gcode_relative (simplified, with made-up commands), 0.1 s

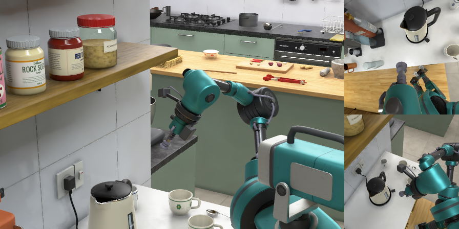R 292 -295 404, 48 -22 -85, -66 -73 -19, 40. Camera 668 1024 949, -27 -91 -32, -96 29 1

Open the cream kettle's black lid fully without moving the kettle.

G91 G1 X17.5 Y-24.9 Z-19.7 A-3.7 B-0.2 C1.3 S40.0
